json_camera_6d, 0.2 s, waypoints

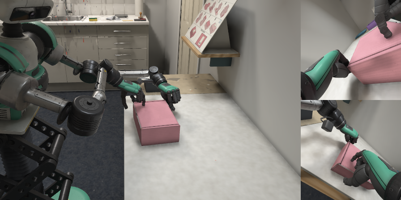R -71 21 1163, 10 89 45, 98 -16 11, 41, tips 15 9 124, 15 88 125, 6 43 74, -10 41 66, -21 39 59. L 102 42 1228, 25 97 -3, -44 14 88, 0, tips 7 -49 121, 18 -41 122, 6 -43 73, -10 -40 66, -21 -39 59. Base. Camera 1415, 1 -90 -43
{"right": {"position": [-0.071, 0.021, 1.163], "rotation": [-0.170, -0.428, 0.888, 0.981, -0.164, 0.108], "gripper": 0.041, "thumb": [0.015, 0.009, 0.124], "index": [0.015, 0.088, 0.125], "middle": [0.006, 0.043, 0.074], "ring": [-0.010, 0.041, 0.066], "little": [-0.021, 0.039, 0.059]}, "left": {"position": [0.102, 0.042, 1.228], "rotation": [-0.860, 0.210, -0.465, -0.443, 0.144, 0.885], "gripper": 0.000, "thumb": [0.007, -0.049, 0.121], "index": [0.018, -0.041, 0.122], "middle": [0.006, -0.043, 0.073], "ring": [-0.010, -0.040, 0.066], "little": [-0.021, -0.039, 0.059]}, "base": [0.000, 0.000, 0.000]}

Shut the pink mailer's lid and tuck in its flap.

{"right": {"position": [-0.071, 0.023, 1.164], "rotation": [-0.170, -0.430, 0.887, 0.981, -0.155, 0.112], "gripper": 0.041, "thumb": [0.015, 0.009, 0.124], "index": [0.015, 0.087, 0.125], "middle": [0.006, 0.043, 0.074], "ring": [-0.010, 0.041, 0.065], "little": [-0.021, 0.039, 0.059]}, "left": {"position": [0.102, 0.038, 1.231], "rotation": [-0.862, 0.210, -0.462, -0.441, 0.143, 0.886], "gripper": 0.000, "thumb": [0.013, -0.043, 0.124], "index": [0.017, -0.051, 0.126], "middle": [0.006, -0.043, 0.074], "ring": [-0.010, -0.040, 0.066], "little": [-0.021, -0.039, 0.058]}, "base": [0.000, 0.001, -0.001]}
